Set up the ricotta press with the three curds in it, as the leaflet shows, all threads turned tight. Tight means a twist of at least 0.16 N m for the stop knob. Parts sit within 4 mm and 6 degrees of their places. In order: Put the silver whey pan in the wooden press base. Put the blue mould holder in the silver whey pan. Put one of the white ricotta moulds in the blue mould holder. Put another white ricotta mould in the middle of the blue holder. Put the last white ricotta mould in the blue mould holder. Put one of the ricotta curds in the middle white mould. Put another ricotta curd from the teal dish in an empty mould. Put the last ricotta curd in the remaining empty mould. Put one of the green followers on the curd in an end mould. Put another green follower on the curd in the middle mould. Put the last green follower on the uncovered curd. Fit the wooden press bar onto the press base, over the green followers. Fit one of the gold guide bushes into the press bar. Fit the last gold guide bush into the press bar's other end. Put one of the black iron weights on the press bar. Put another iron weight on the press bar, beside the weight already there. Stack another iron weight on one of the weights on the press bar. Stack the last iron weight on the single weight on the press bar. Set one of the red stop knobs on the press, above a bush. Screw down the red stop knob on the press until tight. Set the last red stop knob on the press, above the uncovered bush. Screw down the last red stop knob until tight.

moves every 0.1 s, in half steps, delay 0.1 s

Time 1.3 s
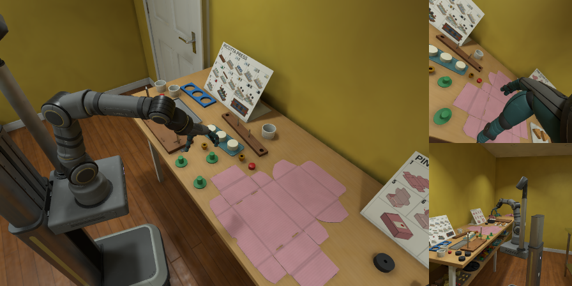C545 R491654405500600500595500532081t513490603i518589604m503590605e390616406

hold
Rt500499500i500502500
Rt500493497i500508496m500505498
Rt499487493i500515491m500512493
Rt500483489i500521486m500515490
Rt499486489i500515489m500515489
Ri500510491m500511492
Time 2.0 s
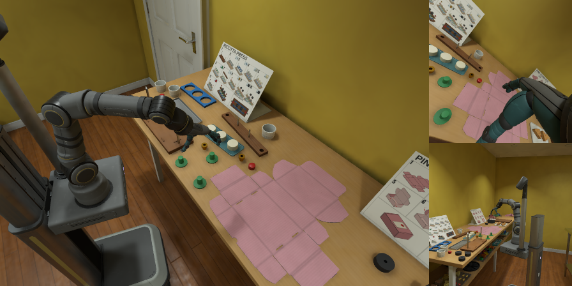C545 R491654405500600500595500532081t512477597i518601598m503600599e390616406

Rt499496496i500506493m500506495
Rt501498498
hold
Ri500500499
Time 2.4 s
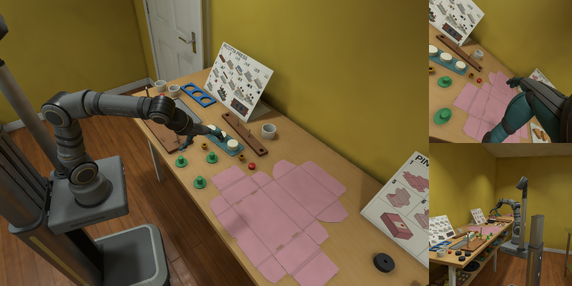C545 R491654405500600500595500532081t512469590i518610591m503611591e390616406

B500503501
Ri500499501 B501511505
B501522510
B502533515
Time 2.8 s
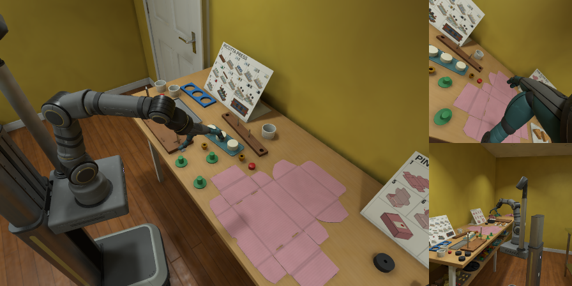C545 R490654406500600500595500532081t512469589i518611589m503611591e390616408

B502543520
B503552524
R500500503 B503559527
B503565530
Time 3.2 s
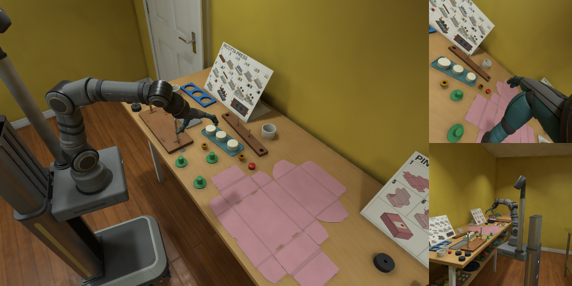C545 R485654429500600500593500537081t512469589i518610590m503611591e385616425

B503569532
B503571533
B503571533
B503570532
